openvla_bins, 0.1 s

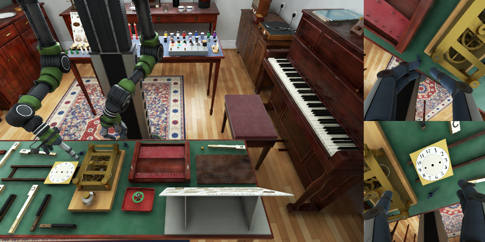R -547 149 879, 1 71 71, -96 -18 20, 126, tips 0 -75 145, 12 74 146, -12 74 147. L -318 75 953, 4 69 73, -86 39 -32, 22, tips 0 20 145, 12 -19 146, -12 -19 146. Base. Camera 1655, -1 -71 -71

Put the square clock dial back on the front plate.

124 131 127 128 123 122 255 128 128 128 128 128 128 128 128 128 128 131 141 128 121 120 44 128 128 128 128 128 128 128 128 128 128 128 128
